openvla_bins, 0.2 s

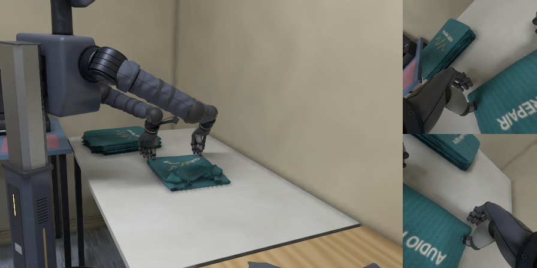R -18 87 1780, 0 99 14, -40 -13 91, 37, tips 15 21 124, 21 73 125, 4 74 125, -13 74 122, -27 76 109. L -224 100 1693, 0 99 14, 40 13 -91, 37, tips 15 -21 124, 21 -73 125, 4 -73 125, -13 -74 122, -28 -76 109. Base. Camera 603, 5 -96 -27

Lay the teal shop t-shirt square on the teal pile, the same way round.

127 135 130 128 128 128 100 128 128 128 128 128 128 128 128 128 128 128 128 128 128 128 128 135 130 128 128 128 98 128 128 128 128 128 128 128 128 128 128 128 128 128 128 128 128 128 128
